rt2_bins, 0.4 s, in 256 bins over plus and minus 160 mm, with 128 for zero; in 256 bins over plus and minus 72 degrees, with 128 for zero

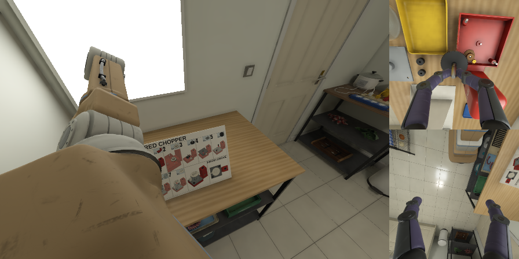R 410 -138 560, 0 0 -100, 0 100 0, 126, tips 0 -74 146, 0 74 147. L -30 621 118, 0 1 -100, 12 99 1, 6, tips 0 11 146, 0 -12 146. Base. Head 57 40. Camera 59 75 722, 41 64 -65, 84 -54 0

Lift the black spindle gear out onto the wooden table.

0 128 128 128 128 128 128 0 128 128 128 128 128 128 150 92 92 128 128 128 255 128 128 128 128 128 128 128 128 128 128 128
